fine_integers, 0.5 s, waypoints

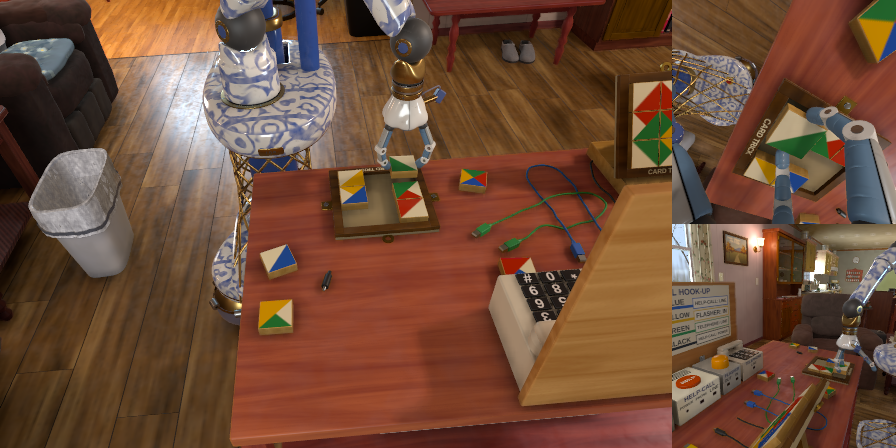R 341 322 838, -1 -1 -100, 100 -2 0, 108, tips 0 -112 126, 34 18 148, -32 16 148. Base. Camera 1139 129 1426, -72 4 -69, 10 99 -4
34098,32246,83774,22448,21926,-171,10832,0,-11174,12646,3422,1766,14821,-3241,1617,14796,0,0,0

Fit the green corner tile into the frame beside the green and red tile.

34274,32030,83566,22280,22189,264,9352,0,-11122,12652,2655,1596,14757,-2412,1441,14682,4,-1,-3
